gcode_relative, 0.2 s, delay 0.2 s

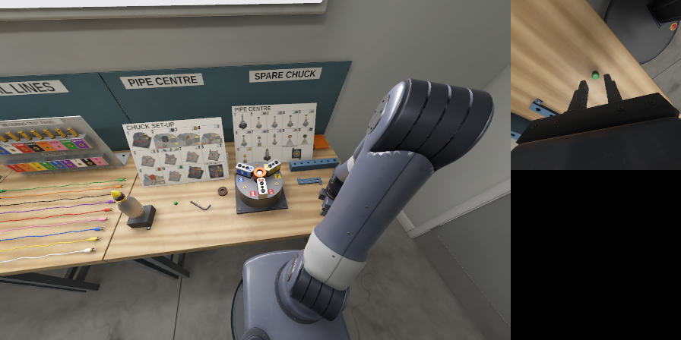R 322 -170 46, 0 1 -100, -88 48 1, 32. Base. Head -5 50. Camera 17 146 699, 64 -6 -77, -9 -100 0

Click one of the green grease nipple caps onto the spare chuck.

G91 G1 X0.8 Y-0.9 Z-7.4
